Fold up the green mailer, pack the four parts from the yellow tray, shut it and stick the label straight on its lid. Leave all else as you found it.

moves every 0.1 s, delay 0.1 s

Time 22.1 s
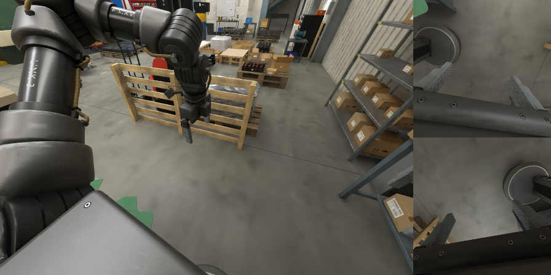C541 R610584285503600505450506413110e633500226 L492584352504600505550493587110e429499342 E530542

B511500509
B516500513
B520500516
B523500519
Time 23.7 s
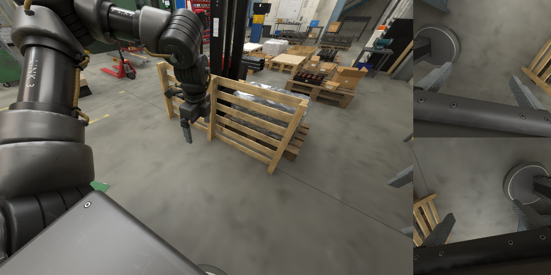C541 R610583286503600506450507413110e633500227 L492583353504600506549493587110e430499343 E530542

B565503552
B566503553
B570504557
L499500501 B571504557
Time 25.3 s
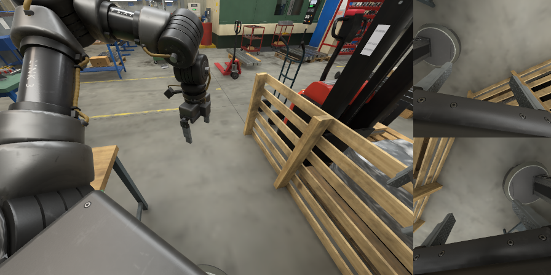C541 R609584286503600506450506413110e633500227 L492583353504600506550493587110e429499342 E530542

B573504557
B572504557
B572504558
B570504556
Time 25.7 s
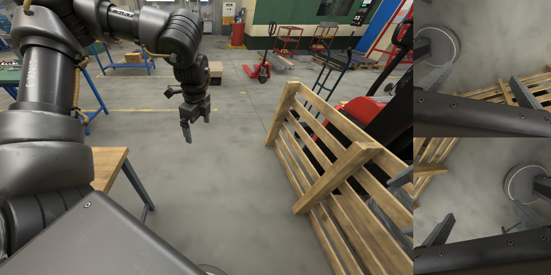C541 R610584286503600506450506413110e633500227 L492583353504600506549493587110e429499342 E530542

B568504554
B565504552
B564504549
B560503546
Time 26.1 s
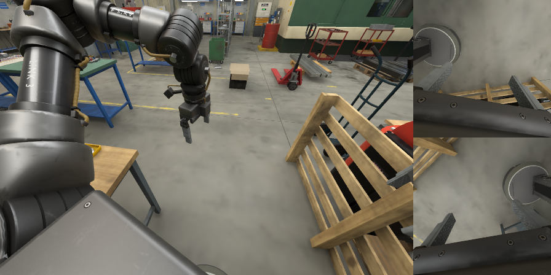C541 R609584286503600506450506413110e633500227 L492584352504600506550493587110e429499342 E530542

B559503544
L500500500 B555503542
B553502540
B550502537
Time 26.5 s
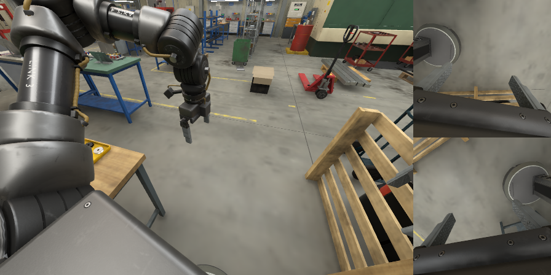C541 R610584286503600506450506413110e633500227 L492583353504600506549493587110e429499342 E530542

B546502534
B543502533
R499499498 B540501529
B536501525
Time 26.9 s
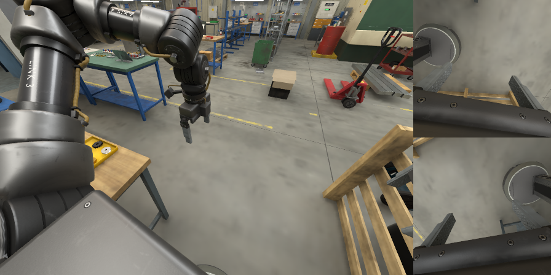C541 R610584286503600506450506413110e633500227 L492584353504600506550493587110e429499342 E530542

B533501523
B529501520
L500499499 B525500516
R500500498 B521500513
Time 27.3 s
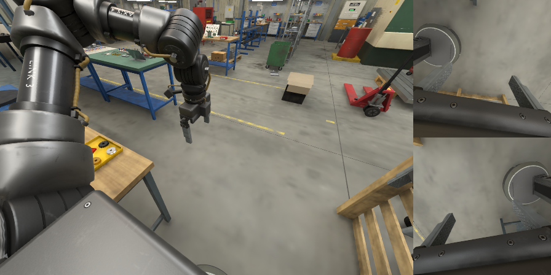C541 R610583286503600506450506413110e633500227 L492584353504600506550493587110e429499342 E530542

L501499498 B517500512
B513500510
B509500508
R499499499 B505500506
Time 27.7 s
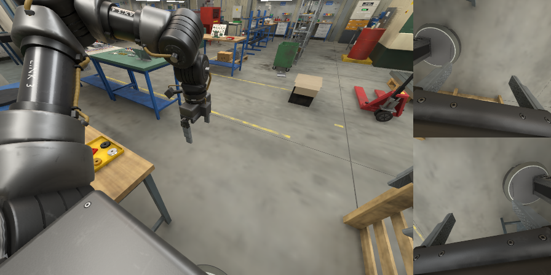C541 R610584285503600506450506413110e633500227 L493583352504600506550493587110e430499342 E530542

hold
hold
hold
hold
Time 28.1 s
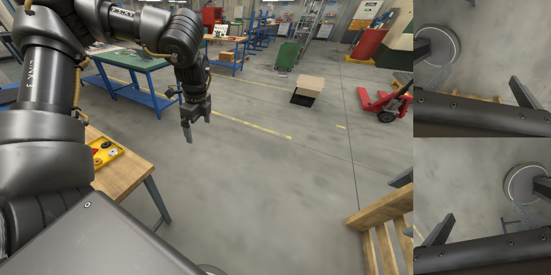C541 R610583285503600506450507413110e634500227 L493583353504600506550493587110e430499342 E530542

hold
hold
hold
hold
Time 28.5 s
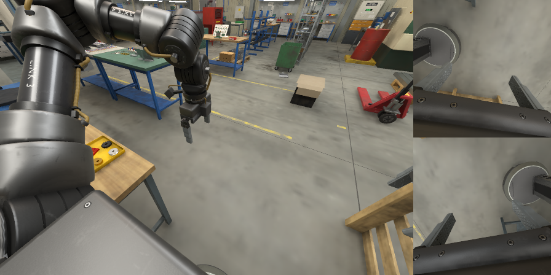C541 R610583285503600506450507413110e633500227 L493583353504600506550493587110e430499342 E530542

hold
B502500501
B506500504
B512500507
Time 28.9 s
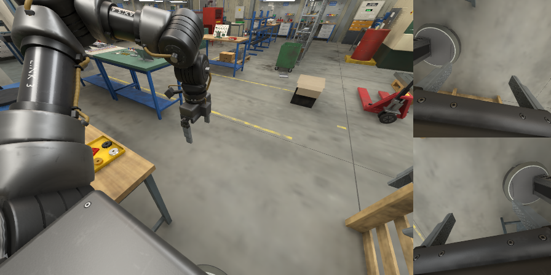C541 R610583286503600506450507413110e634500227 L493583353504600506550493587110e430499343 E530542

B517500509
B522500511
B527500515
B532500518
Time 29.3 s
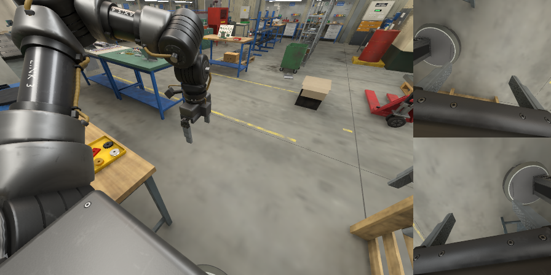C541 R610583285503600506450507413110e634500227 L493583353504600506550493587110e430499343 E530542

B536500520
B541501524
B545501528
L499501502 B549501530
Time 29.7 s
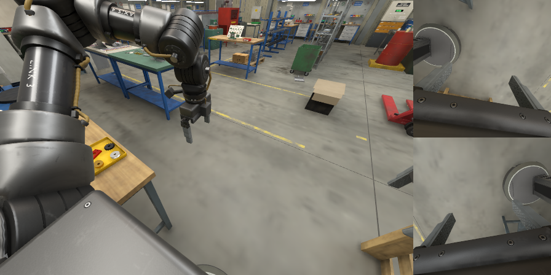C541 R610583286503600506450507413110e634500227 L493583353504600506550493587110e430499343 E530542

R499500502 B553501531
B557502535
B559502537
B562502538
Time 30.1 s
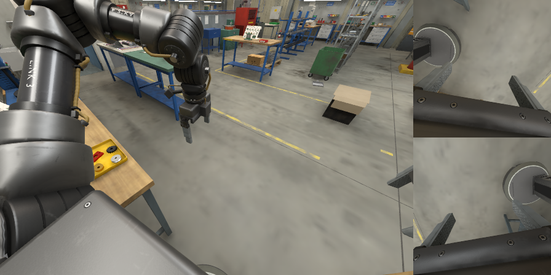C541 R610583286503600506450507413110e633500227 L492583353504600506550493587110e429500343 E530542

B565502540
B568503543
R500500501 B571503544
B572503543
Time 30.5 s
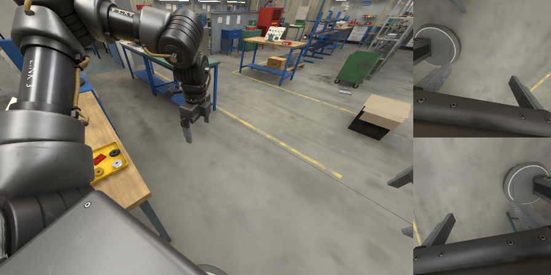C541 R609583286503600506450507413110e633500228 L492583353504600506550493587110e429500343 E530542

B573503544
B575503546
L499500500 B575503545
B576504546
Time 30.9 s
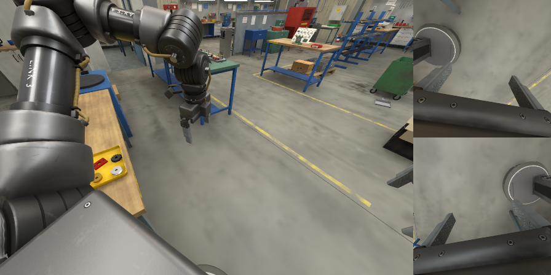C541 R609583286503600506450507413110e633500227 L492583353504600506550493587110e429499342 E530542

B576504547
B575504545
B575503544
B575503544
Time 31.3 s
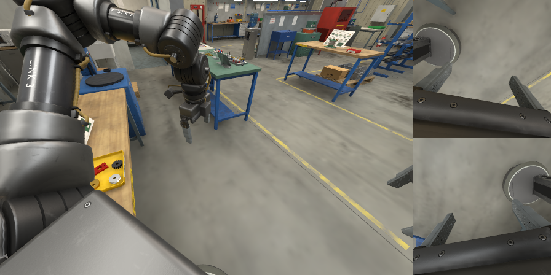C541 R609583286503600506450507413110e633500227 L492583353504600506549493587110e429499342 E530542

B574503545
B571504545
B569503542
B567503539
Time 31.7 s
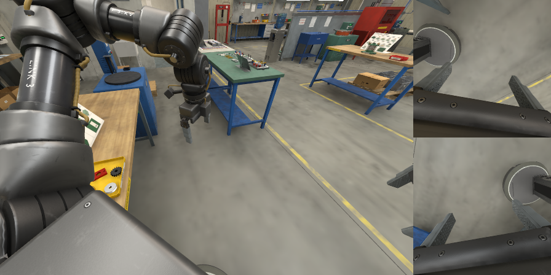C541 R609584286503600506450507413110e633500227 L492583353504600506550493587110e429499342 E530542

B565503538
B561503537
B557502533
B554502531
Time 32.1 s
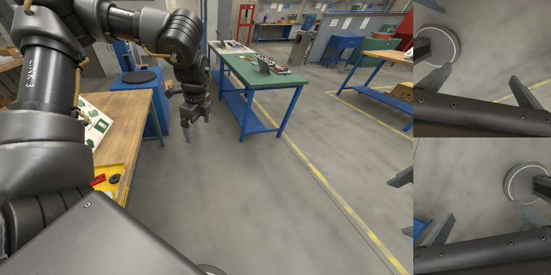C541 R609584286503600506450506413110e633500227 L492584352504600506550493587110e429499342 E530542

B551502529
B546502526
B542501523
B538501520
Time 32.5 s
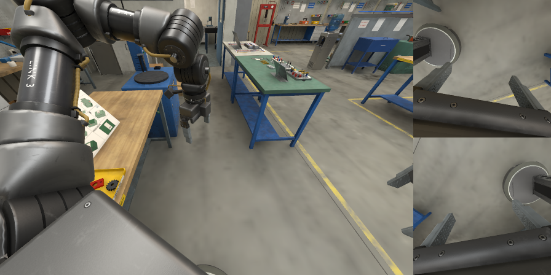C541 R610583286503600506450506413110e633500227 L492584352504600506550493587110e429499342 E530542

L500499498 B534501518
R500499498 B529501515
B523501511
B519500509
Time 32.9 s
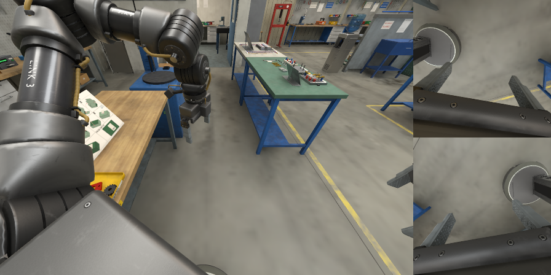C541 R610584285503600506451506413110e633500227 L492584352504600506550493587110e429499342 E530542

L500499498 B514500506
R500500498 B509500505
hold
B502500505
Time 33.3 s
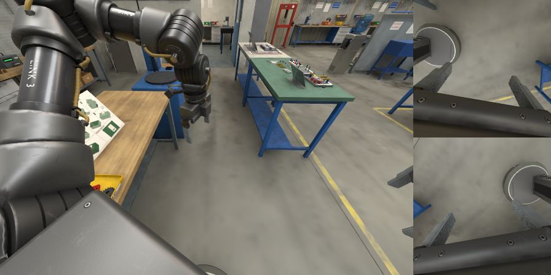C541 R610583285503600506450506413110e633500226 L493584352504600506550493587110e430499342 E530542

B505500511
B509500518
B513501523
R500501504 B516501528
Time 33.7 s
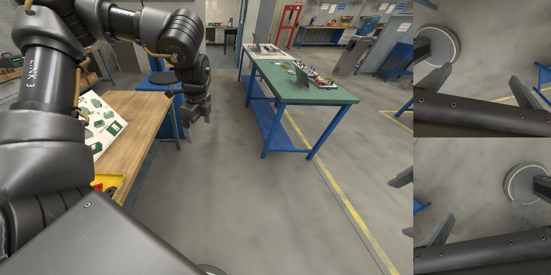C541 R610583286503600506450507413110e634501228 L493583353504600506550493587110e430500344 E530542

L499501502 B520501534
B524501538
B528501545
B531501551
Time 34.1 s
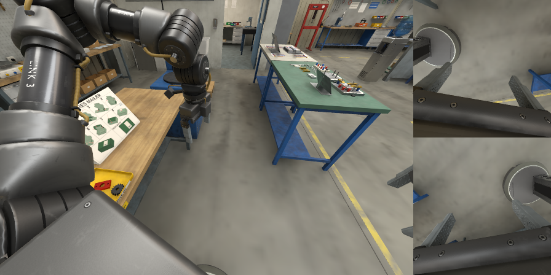C541 R610583286503600506450507413110e633500227 L492583353504600506549493587110e429500343 E530542

B533502557
B536502562
L498500501 B538502566
R498499501 B541503570
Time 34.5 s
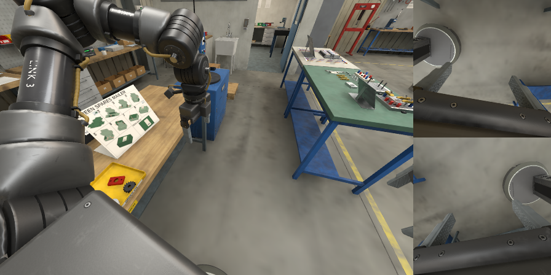C541 R610584286503600506450507413110e633500227 L492583353504600506549493587110e429500342 E530542

B543503575
B545503578
B546504580
L499500500 B548504584
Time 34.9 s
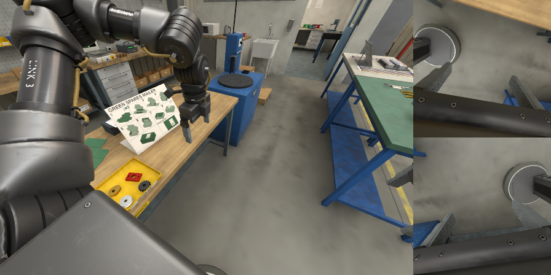C541 R609583286503600506450507413110e633500228 L492583353504600506550493587110e429500343 E530542

B548504584
B549504584
B548504584
B549504585
